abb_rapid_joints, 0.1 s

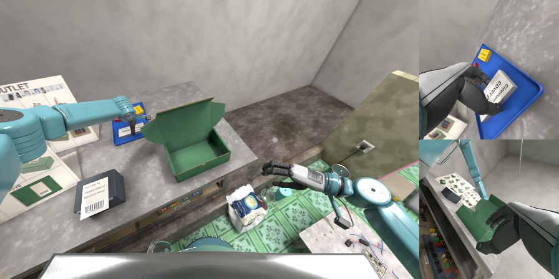R joints -21 43 10 121 117 -52 -78, 332 -204 951, 28 61 -74, 32 67 67, 50, tips 15 14 124, 21 79 126, 4 80 125. L joints 86 36 -111 59 52 -54 65, 637 395 873, -10 23 -97, -92 -39 0, 53, tips 15 -12 124, 21 -80 125, 4 -80 125. Torso joints 341. Base. Head 0 50. Camera 134 0 1392, 64 0 -77, 0 -100 0
T_ROB_R: MoveAbsJ [-21.5,43.0,9.9,121.5,117.1,-51.8,-78.1], vmax, fine, tool0;
T_ROB_R: g_MoveTo 50.0;
T_ROB_R: Set_thumb [15.1,14.3,124.3];
T_ROB_R: Set_index [20.8,79.0,125.5];
T_ROB_R: Set_middle [3.9,79.7,124.9];
T_ROB_L: MoveAbsJ [86.2,35.6,-110.6,58.6,52.4,-53.9,65.0], vmax, fine, tool0;
T_ROB_L: g_MoveTo 53.1;
T_ROB_L: Set_thumb [15.2,-12.0,124.5];
T_ROB_L: Set_index [21.4,-80.1,125.1];
T_ROB_L: Set_middle [3.9,-80.2,125.2];
Set_torso [340.7];
Set_base [0.0,0.0,0.0];
Set_head [0.0,50.4];

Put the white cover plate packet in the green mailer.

T_ROB_R: g_MoveTo 50.3;
T_ROB_R: Set_thumb [15.1,13.8,124.3];
T_ROB_R: Set_index [20.8,79.1,125.5];
T_ROB_R: Set_middle [3.9,79.6,124.9];
T_ROB_L: MoveAbsJ [93.8,39.6,-112.7,67.0,55.1,-58.3,64.1], vmax, fine, tool0;
T_ROB_L: g_MoveTo 38.2;
T_ROB_L: Set_thumb [15.2,-22.8,123.4];
T_ROB_L: Set_index [21.2,-72.4,124.5];
T_ROB_L: Set_middle [3.9,-76.7,124.8];
Set_base [0.0,-0.3,0.0];
